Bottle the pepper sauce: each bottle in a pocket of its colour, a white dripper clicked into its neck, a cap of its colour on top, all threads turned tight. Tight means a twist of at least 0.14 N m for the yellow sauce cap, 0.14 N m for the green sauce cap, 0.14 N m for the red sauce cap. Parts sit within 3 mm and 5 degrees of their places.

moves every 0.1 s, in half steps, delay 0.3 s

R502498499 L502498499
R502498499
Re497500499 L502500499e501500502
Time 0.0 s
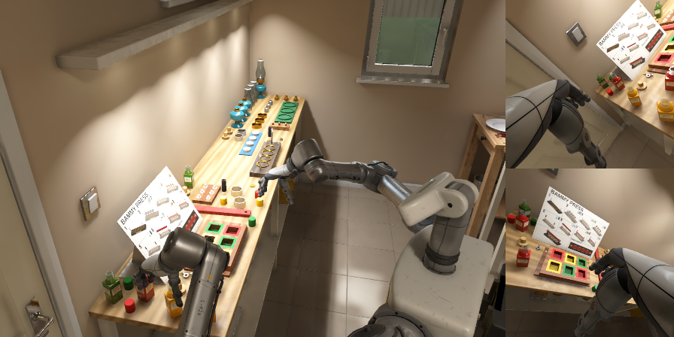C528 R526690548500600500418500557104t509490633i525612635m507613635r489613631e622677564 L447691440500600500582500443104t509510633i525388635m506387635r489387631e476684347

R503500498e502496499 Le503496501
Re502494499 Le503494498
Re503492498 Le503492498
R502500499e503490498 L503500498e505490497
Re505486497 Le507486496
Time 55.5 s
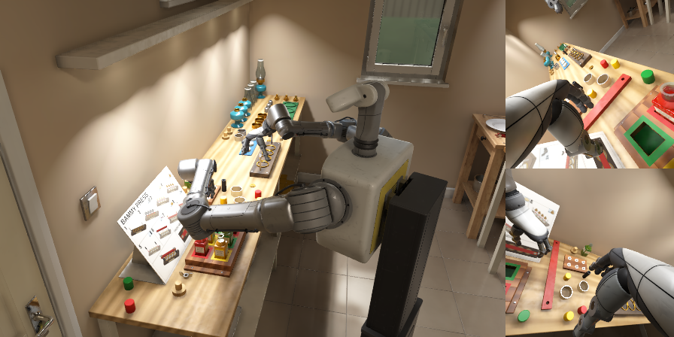C528 R507690639500600500419500559104t509490633i525612635m507613635r489613631e610665652 L454731613492600504462500407066t512490634i526409636m507408635r489457571e467677505

B525434527
B525431528
B526430528
B526429528
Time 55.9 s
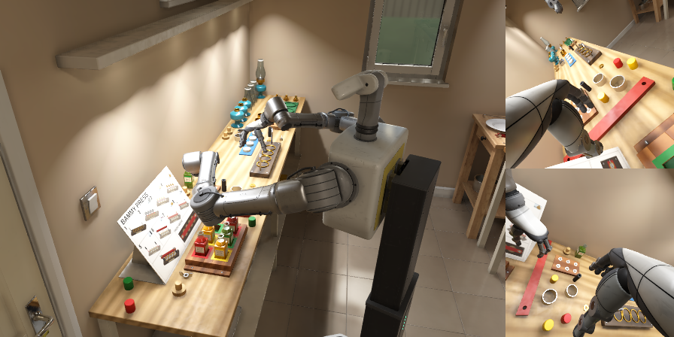C528 R505690657500600500416500554104t509490633i525612635m507613635r489613631e607665673 L454731628491600503469500405066t512490634i526409636m507408635r489457571e472677519

B526429528
B526430528
B526431528
B525432527
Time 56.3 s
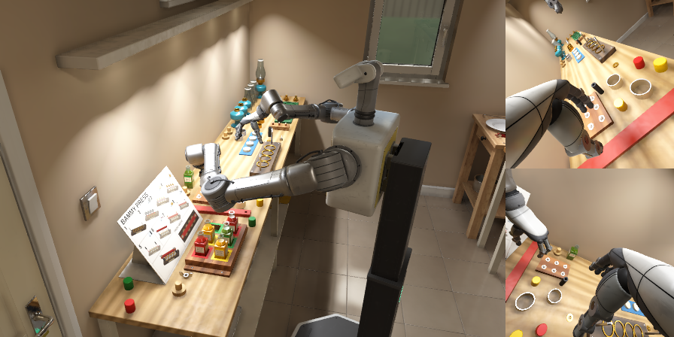C528 R500690679500600500411500546104t509490633i525612635m507613635r489613631e600665704 L451731646491600502477500403066t512490634i526409636m507408635r489457571e479677539

B525433527
B524435526
B523436526
B522439524
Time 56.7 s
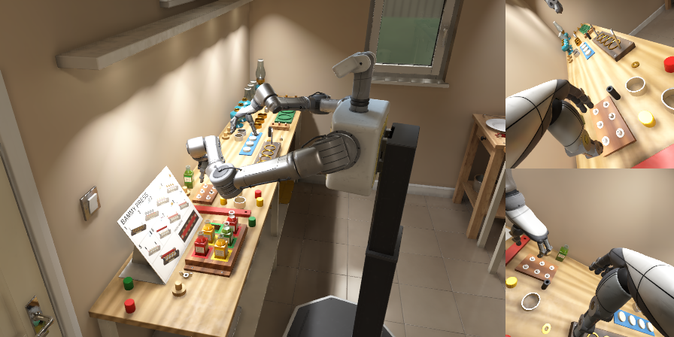C528 R493690701500600500408500539104t509490633i525612635m507613635r489613631e591665734 L447731664491600502485500401066t512490634i526409636m507408635r489457571e484677559

B521442523
B520446521
B518450520
B517454519
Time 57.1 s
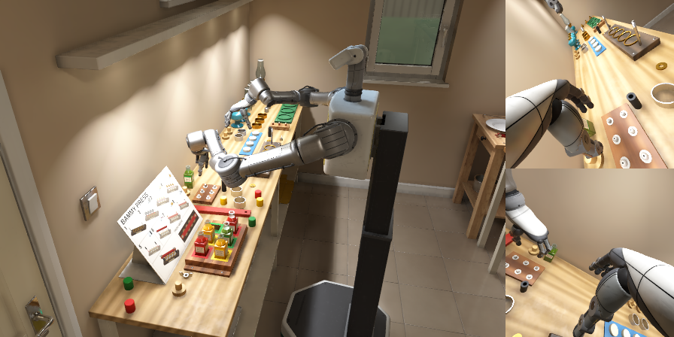C528 R485690723500600500405500531104t509490633i525612635m507613635r489613631e578665767 L442731682491600501493500400066t512490634i526409636m507408635r489457571e487677583

B515458517
B514462515
B512467513
B510472511
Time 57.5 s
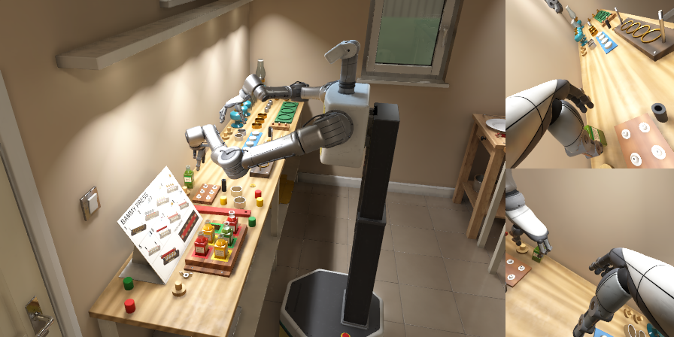C528 R478690736500600500403500526104t509490633i525612635m507613635r489613631e571665782 L438731693491600500498500400066t512490634i526409636m507408635r489457571e488677594

B508478509
B506483507
B504488505
B502493503
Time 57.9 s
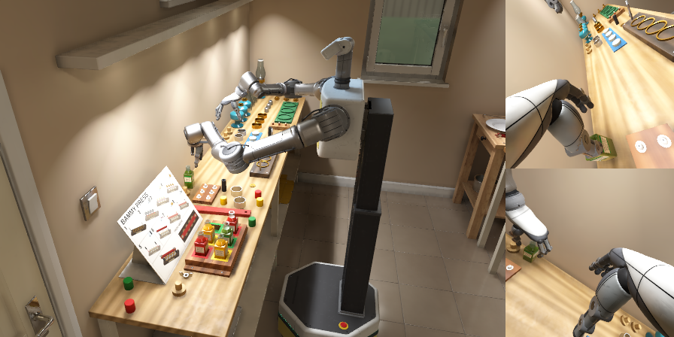C528 R473690747500600500402500522104t509490633i525612635m507613635r489613631e562665797 L434731702491600500502500400066t512490634i526409636m507408635r489457571e489677606

hold
hold
hold
L492498491500502500500
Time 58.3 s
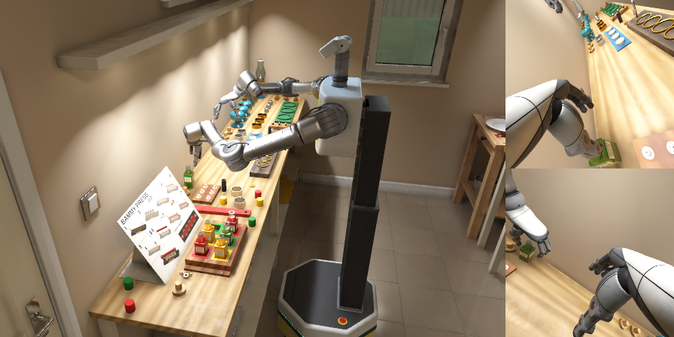C528 R471690749500600500402500521104t509490633i525612635m507613635r489613631e560665800 L433731704491600500504500400066t512490634i526409636m507408635r489457571e489677608

L482498486499506503500
L465498474500516504500
L458498467500526507500
L462496469500522507500
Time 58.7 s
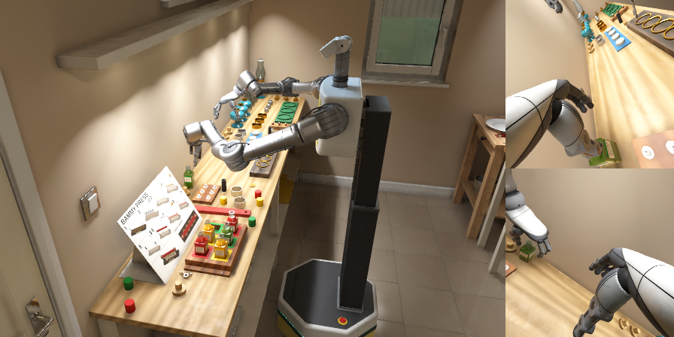C528 R471690749500600500402500521104t509490633i525612635m507613635r489613631e561665800 L432731703491600500503500400066t512490634i526409636m507408635r489457571e488676609

L475496478500510504500
L487498487
hold
hold
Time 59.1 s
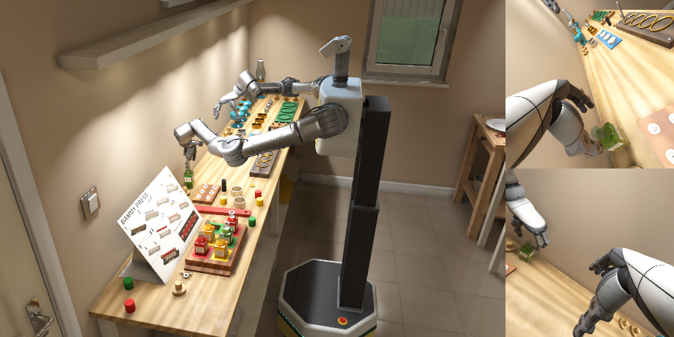C528 R471690749500600500402500521104t509490633i525612635m507613635r489613631e561665800 L423731698487599502488500401066t512490634i526409636m507408635r489457571e487672612

hold
L505512497t500497500i499503500m500504500
L505530497t501496500i499504500m500505500
L505554497t501496500m500505500
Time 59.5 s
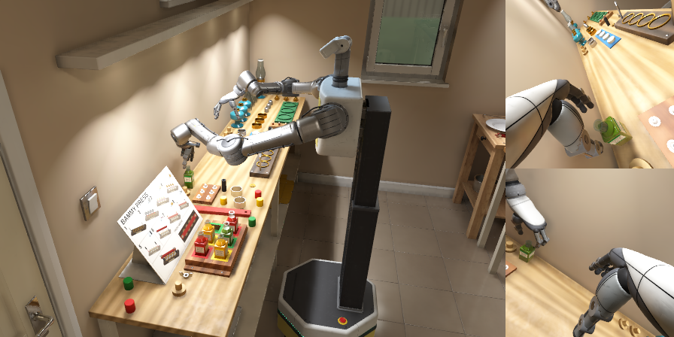C528 R471690749500600500402500521104t509490633i525612635m507613635r489613631e561665800 L422731697486599502488500401066t512490634i526409636m507408635r489457571e487672612

L503570498t501496500i500504500m500505500
L505562497t501496500i500505500m500505500
L504540495t501496500i500505500m500505500
L502518496t501496500i500506500m500505500
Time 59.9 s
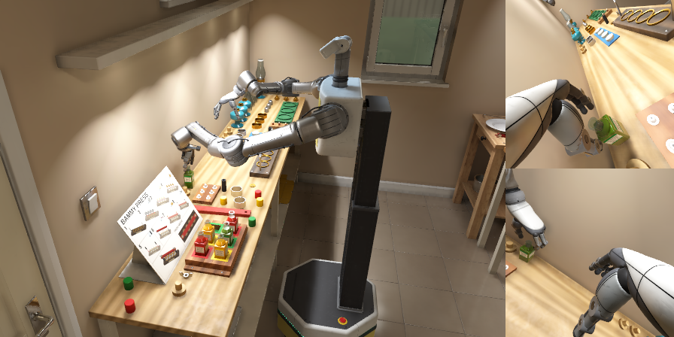C528 R471690749500600500402500521104t509490633i525612635m507613635r489613631e561665800 L422737697486599502488500401058t512487634i525412636m507413635r489457571e488675614

Lt501496500i500506500m500505500
Lt501496500i500506500m500505500
L505496497t501496500i500507500m500505500
Lt500500499i500502500m500501500
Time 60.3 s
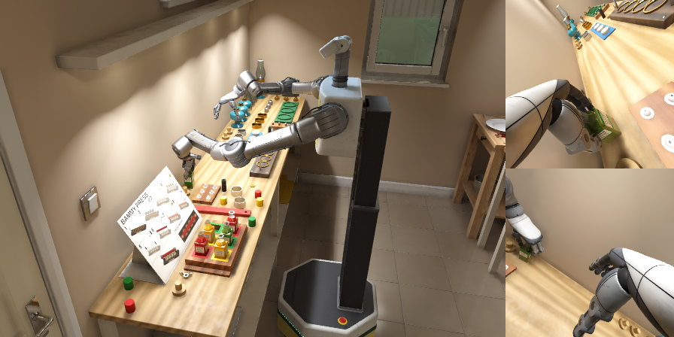C528 R471690749500600500402500521104t509490633i525612635m507613635r489613631e561665800 L422748697486599502488500401048t513482634i525418636m507419635r489457571e491678619

Lt501492499i500505499m500503499r500500499
Lt501483497i499508498m500507497r500500497
L504494495t502477495i499511497m500510496
L505482497t502478495r500500497
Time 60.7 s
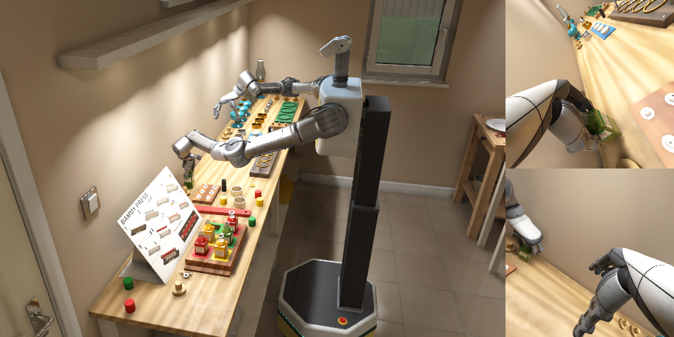C528 R471690749500600500402500521104t509490633i525612635m507613635r489613631e561665800 L422747697486599502488500401042t513481634i525423636m507422636r489457571e491678619

L504464495t502477495i499512497m499511497r500500497
L508436486t502478495r500500497
L515410472t502478495r500500497e481472439
L524400447t502478495r500499497e483470412
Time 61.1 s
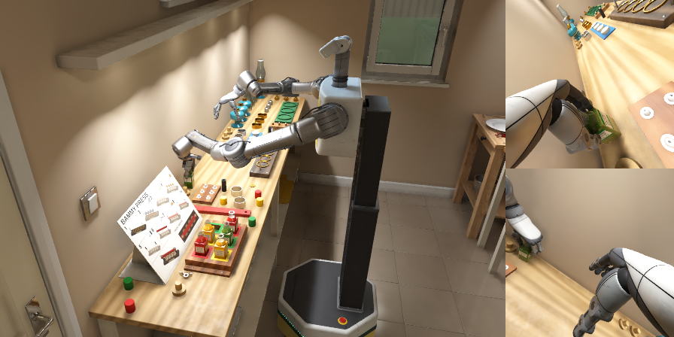C528 R471690749500600500402500521104t509490633i525612635m507613635r489613631e561665800 L422747697486599501488500401039t514478634i526424636m507423635r489457568e491678618

L534402425500502500500t502478495r500499497e491474398
L541416406t502478495r500499497e500480387
L544428397t502477495e511482385
L546442389501504497500t502477495r500499498e519484387
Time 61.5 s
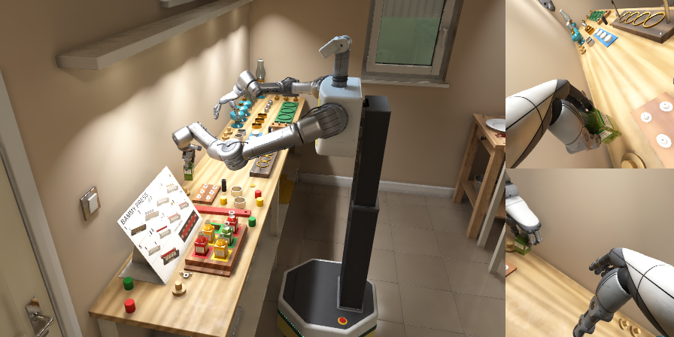C528 R471690749500600500402500521104t509490633i525612635m507613635r489613631e561665800 L425728689485599501488500401039t514479634i526424636m506424635r489456564e487673597

L549454385501506497500t502477495e527484392
L551466381501506497500t502478495r500498499e536484391
L552474378499504498500t502478495
L551484377499504498500t502478495
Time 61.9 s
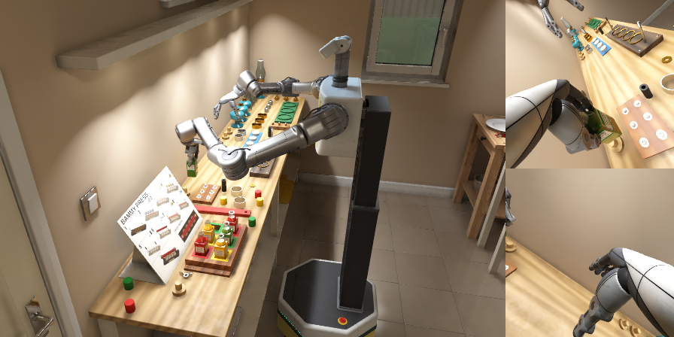C528 R471690749500600500402500521104t509490633i525612635m507613635r489613631e561665800 L434715668485599502486500401039t514479634i526424636m506424635r489455561e491670571

L551490377499506498500t502478495
L551500377501506497500t502478495
L552510378501506497500t502478495
L551520381t502478495
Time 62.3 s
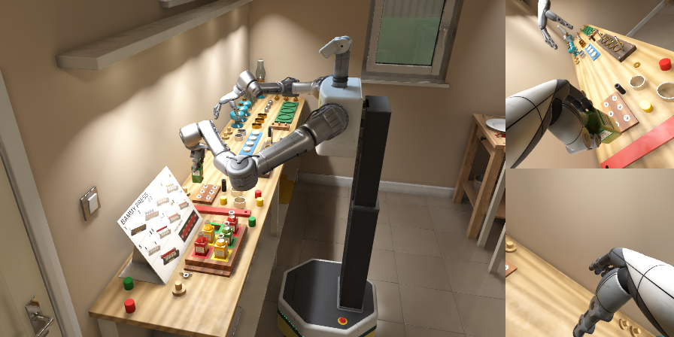C528 R471690749500600500402500521104t509490633i525612635m507613635r489613631e561665800 L443711646485599502483500401039t514479634i526424636m506424635r489453560e499667553

L549530382499504498500t501478495
L547542386t501478495
L545556394499502498500t501478495e565486450
L538566413t501478495e552496466
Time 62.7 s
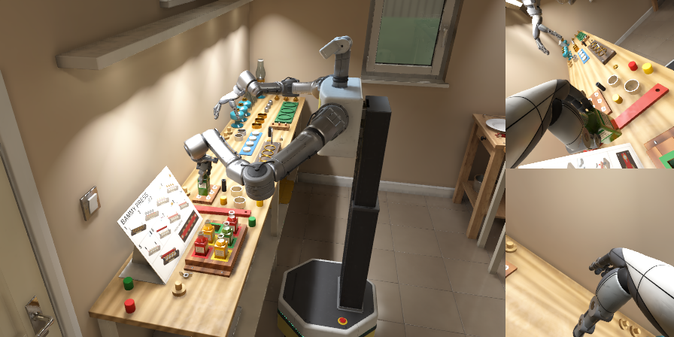C528 R471690749500600500402500521104t509490633i525612635m507613635r489613631e561665800 L453713620485599504480501402039t514479634i526424636m506424635r489453560e514664533

L528570435t501478495e535508481
L517558463t501477495
L508538486t501477495
L505518497t501478495
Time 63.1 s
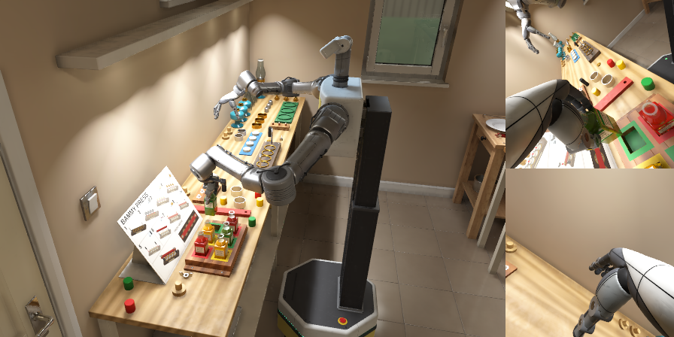C528 R471690749500600500402500521104t509490633i525612635m507613635r489613631e561665800 L462726597486599504478501402039t514479634i526424636m506424635r489453560e530661520

Lt501478495
Lt501478495
Lt501477495m500510497
Lt501477495
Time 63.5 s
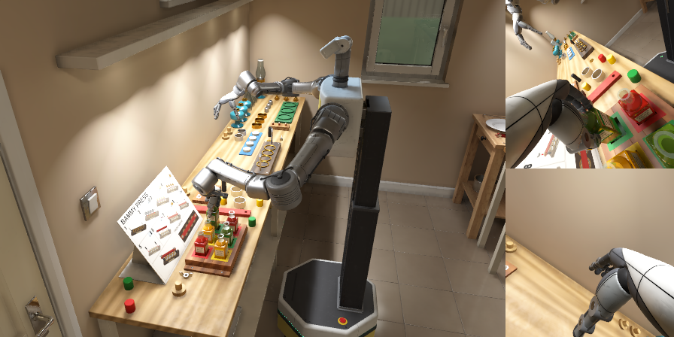C528 R471690749500600500402500521104t509490633i525612635m507613635r489613631e560665800 L463734593486599504478501402039t514479634i526424636m506424635r489453560e532663520

Lt501478495
L502496503t501478495
L501496506t501478495
Lt501478495
Lt501478495
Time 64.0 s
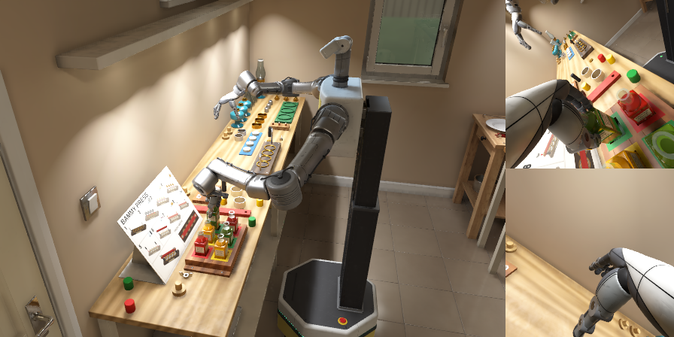C528 R471690749500600500402500521104t509490633i525612635m507613635r489613631e561665800 L463734593486599503478500402039t514479634i526424636m507423635r489453560e532663520

Lt501478495
Lt501478495
L503500501t501478495
L504506502t501478495
L507516503t501478495
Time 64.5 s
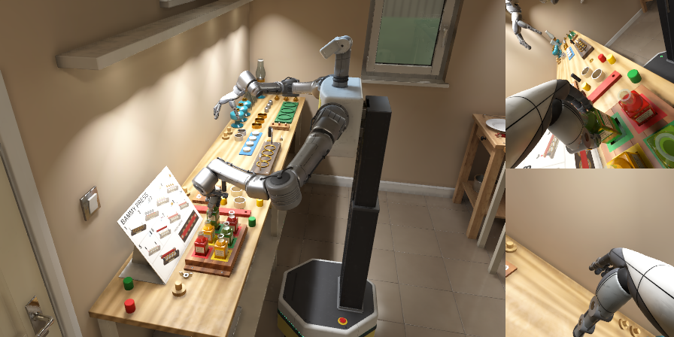C528 R471690749500600500402500521104t509490633i525612635m507613635r489613631e561665800 L463734594486599503478500402039t514479634i526424636m507423635r489453560e531664520

L505530504500498500500t501478495
L504536502t501478495
L503532501t501478495
L503524501t501478495
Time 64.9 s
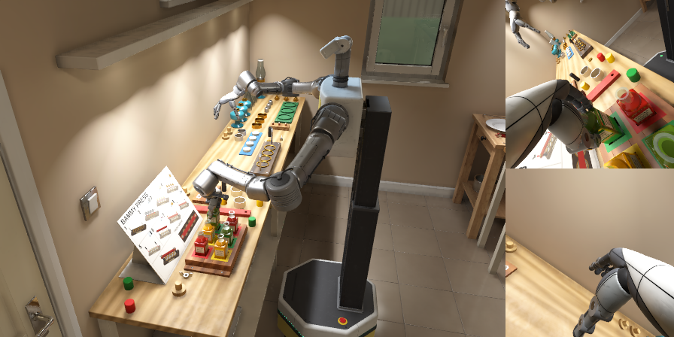C528 R471690749500600500402500521104t509490633i525612635m507613635r489613631e561665800 L464737594486599503478500402039t514479634i526424636m507423635r489453560e532665520

L503514501t501478495
L503506501t501478495
Lt501478495
Lt501478495
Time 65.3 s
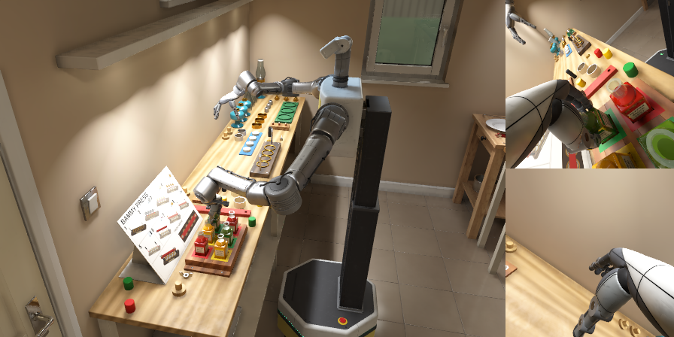C528 R471690749500600500402500521104t509490633i525612635m507613635r489613631e561665800 L464745594486599503479500402039t514478634i526424636m507423635r489453560e532670522

Lt501478495
Lt501478495
Lt501487498i499507499m500506498
Lt500499500i500501500m500501500
L502498499t500501500i500499500m500499500
hold
Lt500501500i500499500m500499500
L503498501i500499500m500499500
L503490501t499504500i500496500m500496500
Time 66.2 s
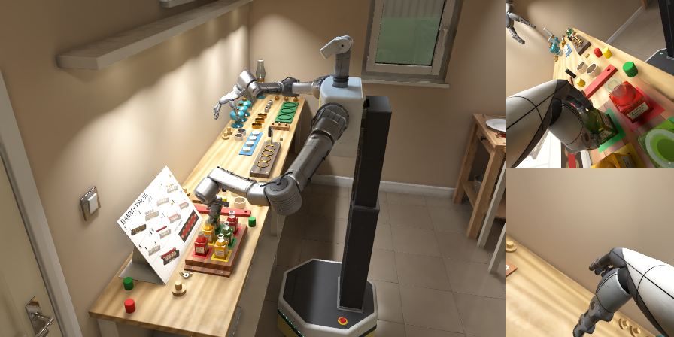C528 R471690749500600500402500521104t509490633i525612635m507613635r489613631e560665800 L464745594486599503479500402042t514480634i526422636m507422636r489453560e532670522

L503478501i500494500m500494500r500502505
L502458503t500502500m500496500
L500436512t500499500i500498500r500501506
L494426532r500501506
L483428564499496498500r500501505
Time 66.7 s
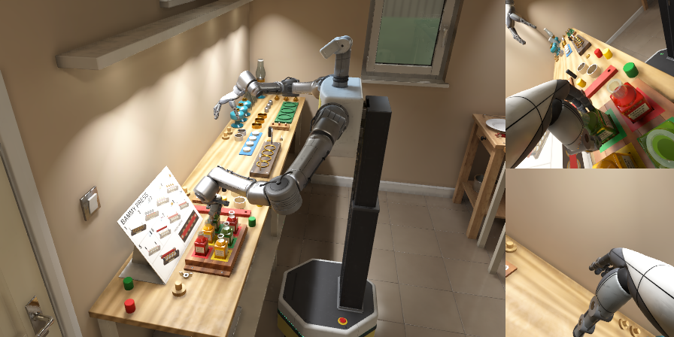C528 R471690749500600500402500521104t509490633i525612635m507613635r489613631e560665800 L464742594486599503479500402051t513484634i526417636m507417636r489455563e532668521

L475444596499488498500r500501504
L467464614500478496500e434520553
L465482623500470493500
L467494624500464493500
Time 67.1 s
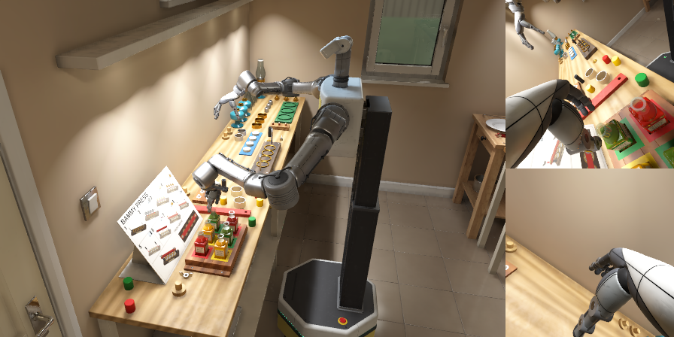C528 R471690749500600500402500521104t509490633i525612635m507613635r489613631e560665800 L461728604487599502481500402050t513482634i526416636m507416636r489456570e525665525

L469506625501460494500
L468514623503460493500
L467522622503460493500
L466530620503462493500
